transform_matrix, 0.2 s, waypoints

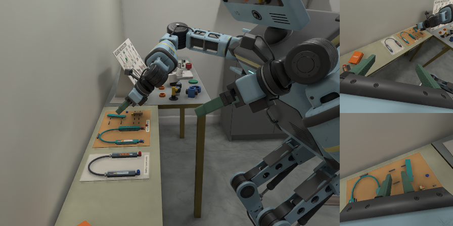R 638 -273 58, 67 -27 -69, -37 -93 0, 26. L 463 265 269, 50 -64 -59, -83 -55 -10, 110. Base. Camera 704 786 504, -23 -88 -41, -97 25 -1
right matrix: 0.645 -0.374 0.667 0.638 -0.258 -0.928 -0.270 -0.273 0.719 0.002 -0.695 0.058; gripper: 0.026
left matrix: 0.258 -0.829 0.496 0.463 -0.536 -0.550 -0.641 0.265 0.804 -0.101 -0.586 0.269; gripper: 0.110
base: 0.000 0.000 0.000

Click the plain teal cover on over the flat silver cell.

right matrix: 0.613 -0.452 0.647 0.649 -0.314 -0.892 -0.326 -0.311 0.725 -0.003 -0.689 0.055
left matrix: 0.258 -0.829 0.496 0.463 -0.536 -0.549 -0.641 0.265 0.804 -0.100 -0.586 0.269
